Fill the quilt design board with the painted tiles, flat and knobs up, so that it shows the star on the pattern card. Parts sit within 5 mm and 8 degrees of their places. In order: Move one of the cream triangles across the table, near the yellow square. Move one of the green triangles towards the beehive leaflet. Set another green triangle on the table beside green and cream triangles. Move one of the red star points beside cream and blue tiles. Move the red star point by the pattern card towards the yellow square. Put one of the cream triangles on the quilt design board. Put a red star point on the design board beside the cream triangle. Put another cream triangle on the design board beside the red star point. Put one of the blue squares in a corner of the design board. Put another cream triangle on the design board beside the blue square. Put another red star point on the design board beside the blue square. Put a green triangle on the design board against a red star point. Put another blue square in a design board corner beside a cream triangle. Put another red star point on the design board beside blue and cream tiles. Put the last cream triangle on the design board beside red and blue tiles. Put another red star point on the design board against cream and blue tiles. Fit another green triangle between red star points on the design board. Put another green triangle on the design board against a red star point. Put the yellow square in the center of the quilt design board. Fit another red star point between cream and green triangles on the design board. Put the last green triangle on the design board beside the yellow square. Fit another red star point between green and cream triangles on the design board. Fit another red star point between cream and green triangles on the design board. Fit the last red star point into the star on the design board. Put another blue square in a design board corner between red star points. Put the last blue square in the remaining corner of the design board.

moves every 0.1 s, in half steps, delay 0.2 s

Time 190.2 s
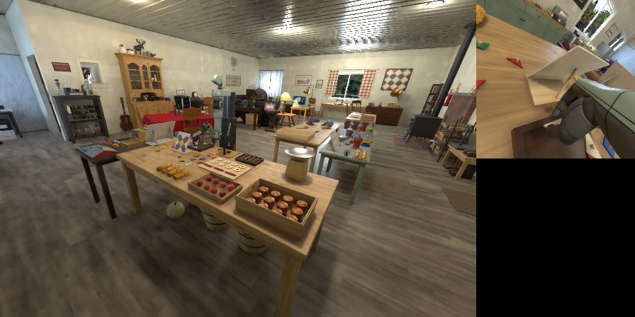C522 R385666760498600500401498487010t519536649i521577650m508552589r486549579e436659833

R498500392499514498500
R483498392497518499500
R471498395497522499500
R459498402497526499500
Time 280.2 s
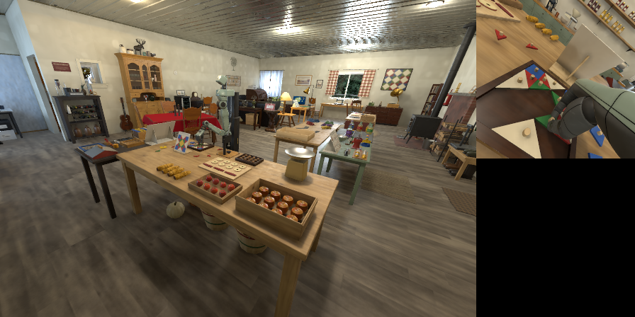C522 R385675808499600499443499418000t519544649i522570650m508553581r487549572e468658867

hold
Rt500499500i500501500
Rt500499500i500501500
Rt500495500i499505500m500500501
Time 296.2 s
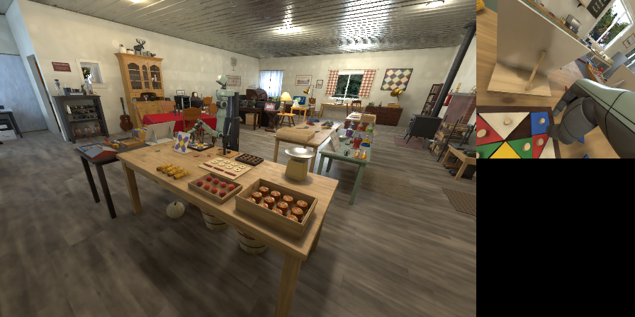C522 R353665793500600500407500464010t519536649i521577650m508554588r486548580e436658849

R390498494499480503500
R389500492499480503500
R391500491501480502500
R392502493499480503500
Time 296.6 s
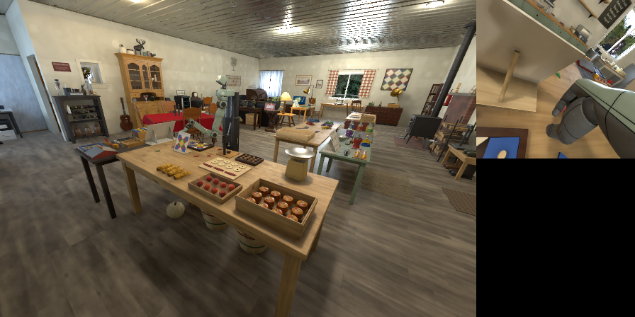C522 R329665792500600500413500450010t519536649i521577650m508553589r486548580e418653843

R398506492499480503500
R410512494499482503500
R440524493499490503500
R475536498499496503500
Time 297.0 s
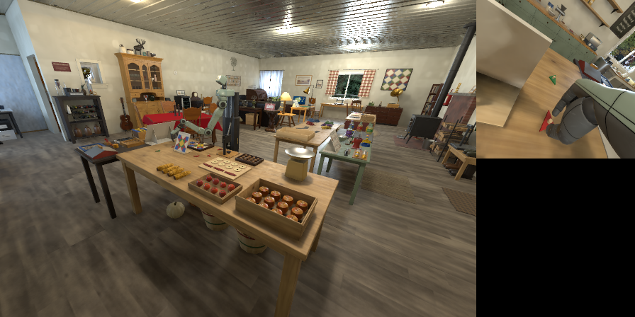C522 R306666790500600500422500437010t519536649i521577650m508553589r486548580e400645840

R497530497
hold
hold
hold
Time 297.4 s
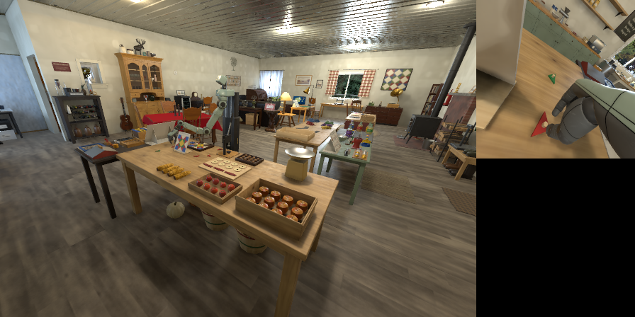C522 R303672790499600500423499436010t519536649i521577650m508553589r486548580e399644841

R501518497
R503534497
R503536497
R502528499
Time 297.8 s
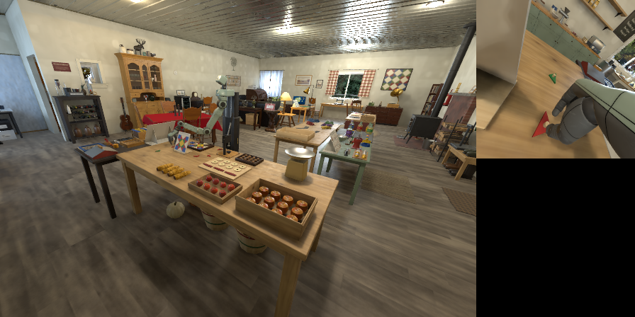C522 R303675790499600500423499436010t519536649i521577650m508553589r486548580e401645841

R502516499
hold
R500500500
hold
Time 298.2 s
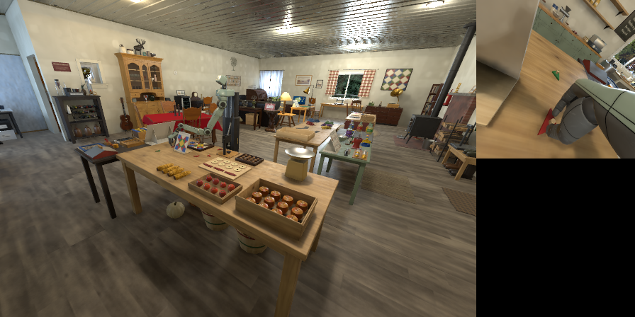C522 R303679789498600500423499436010t519536649i521577650m508553589r486548580e402646841

Rt500503500i500497500
Rt500506500i500494500
Ri500494500
Rt500506500i501494500
Rt500505500i501494500
Rt500503500i500497500
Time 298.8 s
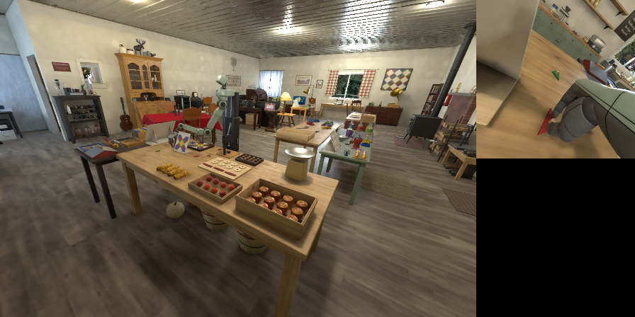C522 R303679790499600500423499436002t519541649i521571651m508553589r486548580e402646841

Rt500504498i500495498m500500499r500500499
Rt501506497i501494497m500500496r500500496
R500496500t501508498i501492498
R500474500m500500496r500500496
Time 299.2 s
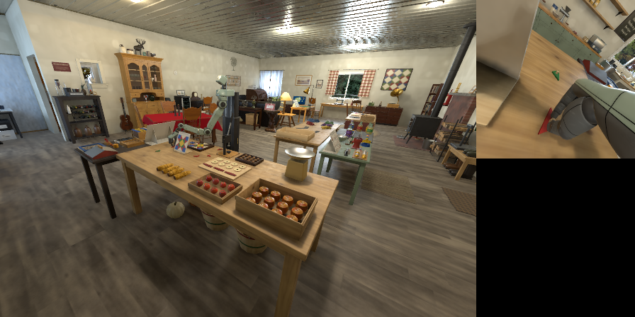C522 R303679790499600500423499436000t519542649i521569651m508553589r486548579e402646841

R507448501m500500496r500500497
R532436503500504500500
R561440504500508500500m500500496r500501497
R587464503500512500500
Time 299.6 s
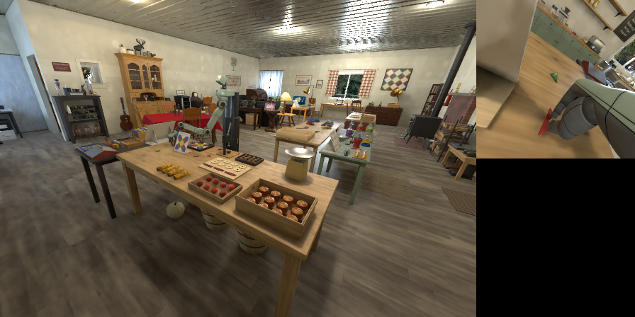C522 R305672790498600499423498436000t519543649i521569651m508553583r486548574e402646841

R602486503501516497500
R608500498501520497500
R609502494499524498500
R609504489501526497500
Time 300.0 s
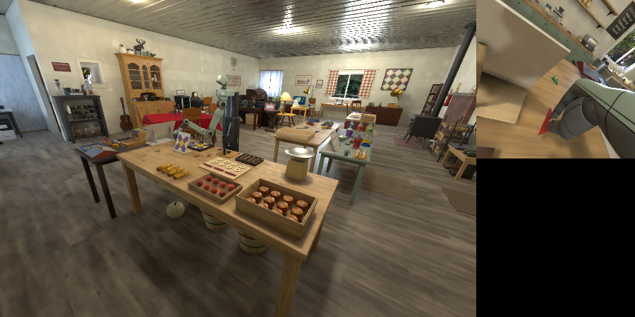C522 R324665790498600499417498445000t519543649i521569651m508553580r486549572e417653843

R608504487501528497500
R608502487501528497500
R606502488501528497500
R598502490501526497500
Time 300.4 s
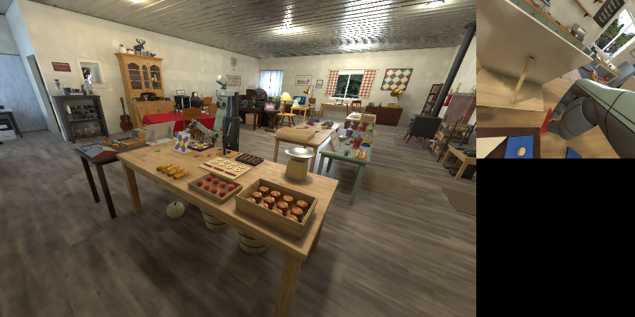C522 R348665788498600499407498463000t519543649i521569651m508553580r486549572e434658846

R586506493499522498500
R556518497499514498500
R526528499
R506520499
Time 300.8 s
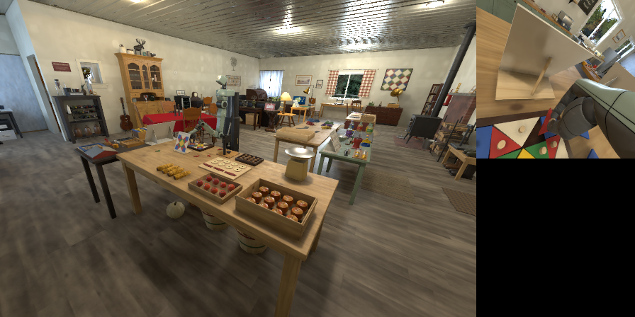C522 R367666786498600499402497480000t519543649i521569651m508553580r486549572e444659851

R502508499501500497500
hold
hold
R501508497500504500500
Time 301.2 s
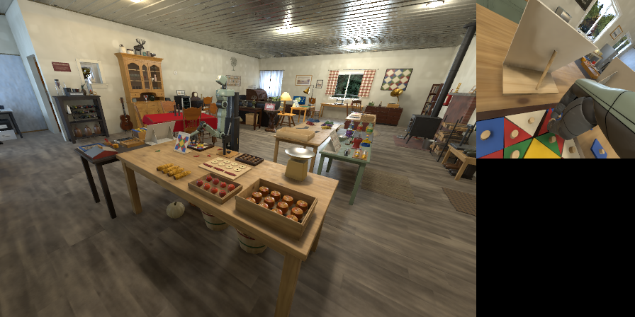C522 R369669786499600499402499482000t519543649i521569651m508553580r486549572e445659852

R500516496500506500500
R500516496500504500500
R499512498
R498510501
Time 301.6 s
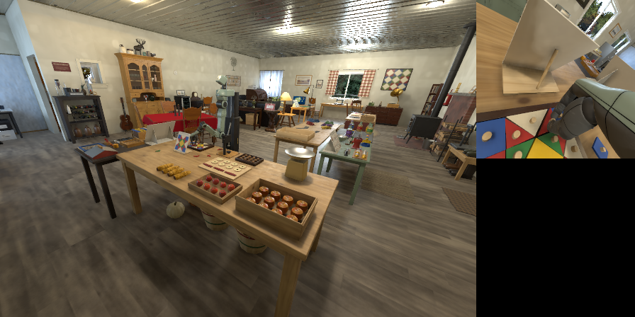C522 R369672786499600499401499484000t519543649i521569651m508553580r486549572e445659852

R498510501500498500500
R500508500
R500504500
R500502500
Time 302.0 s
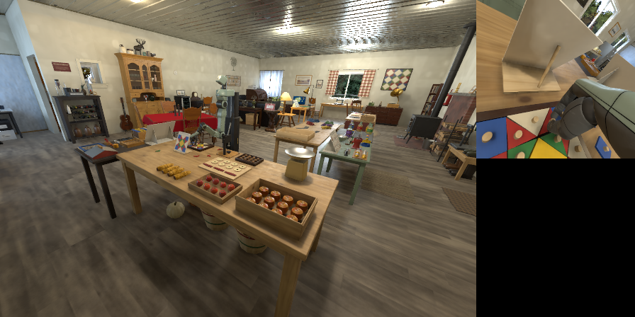C522 R369674785499600499401499484000t519543649i521569651m508553580r486549572e446660853

hold
hold
Rt501505498i501494498r500501500
R500498500t500502500i500498500r500501500
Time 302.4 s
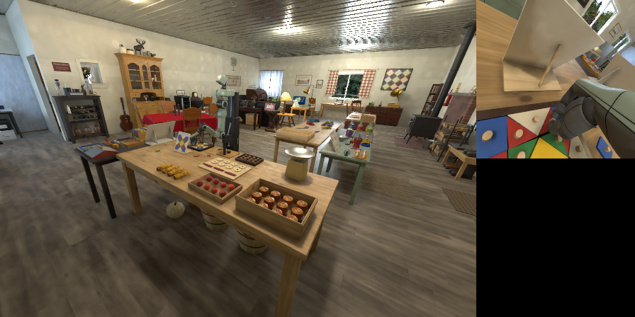C522 R369674785499600499401499484000t519543649i521569651m508553580r486549572e446660853

Rt500499500i500501500r500499500
Rr500499500
Ri500501500
Rt500499500i500501500
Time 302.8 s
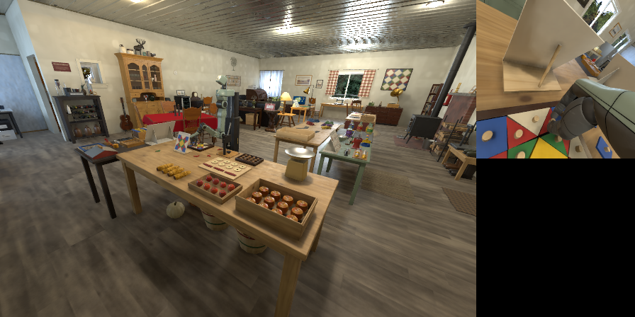C522 R369674785499600499401499484001t519541650i521570651m508553580r486549572e446660853

Rt500497500i499503500
R500494500t500494499i499506499m500500503r500500502
R495472502500498500500i499507499m500500506r500499505
R482454504500494500500i500504499m500500506r500499506
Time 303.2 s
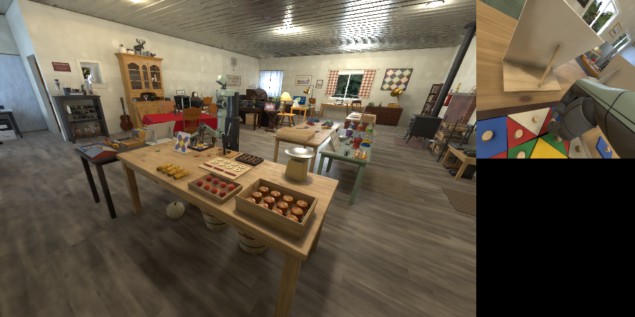C522 R369674785499600499401499484004t519539649i521572651m508553580r486549572e446660853

R449460507500482500500m500499504r500500505
R415478516500470500500t501500500m500500503r500500503
R396490517500466500500
R392494517501464502500m500500502r500500501
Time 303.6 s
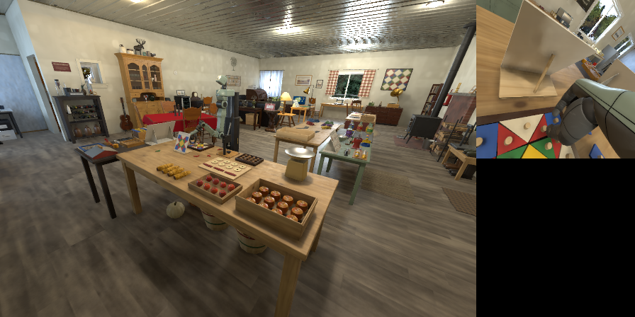C522 R361666787499600499403499474010t519535648i521577650m508552587r486548578e439659848

R390496513501464502500
R391498511501464502500
R391492500499462503500
R392486488499462503500
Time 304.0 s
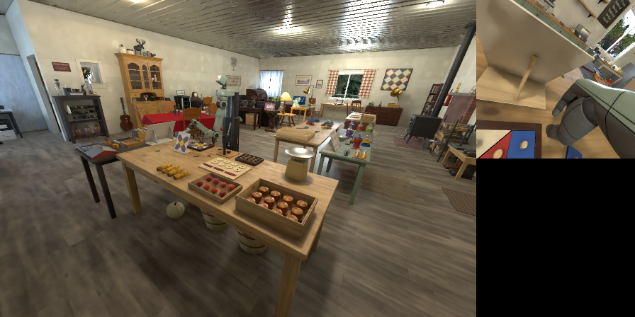C522 R338665790499600500414500449010t520535648i521577650m508552589r486548579e422655844

R394476477499464503500
R399470468498466501500
R409468466500468500500
R418470468501472502500
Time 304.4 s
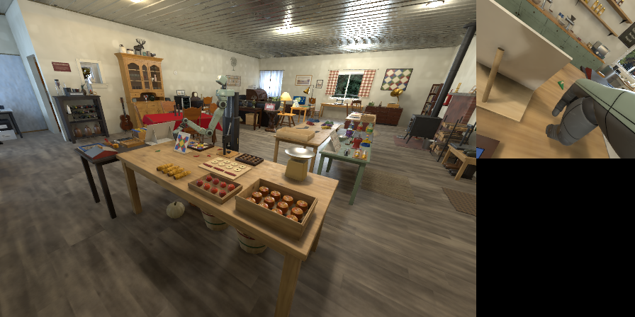C522 R314661787499600500432499427010t520535648i521577650m508552589r486548579e399644839

R436474474499478503500
R455480478496484502500
R477490488498492501500
hold
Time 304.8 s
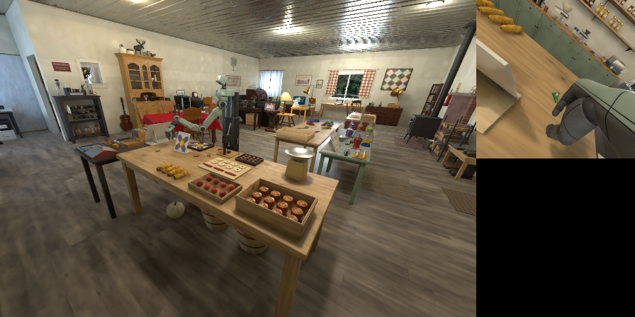C522 R298655781499600500448500415010t520535648i521577650m508552589r486548579e383631836

R499500498
hold
hold
B508500500
B521500500
